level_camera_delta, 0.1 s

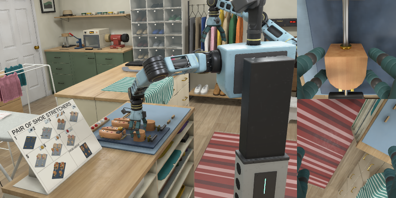R 379 238 1832, -1 100 0, -100 -1 -9, 112, tips 19 -66 131, 19 66 131, -19 66 131, -19 -66 131. L -87 661 1466, 1 100 0, 40 0 92, 59, tips 19 38 131, 19 -38 131, -19 -35 131, -19 34 131. Base. Camera 1605, -2 31 95, 100 5 0

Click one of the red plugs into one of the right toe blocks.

R501500500i500500500m500500500r500500500 L501500500500500500502t500501500i500499500m500495500r500505500 B500500500
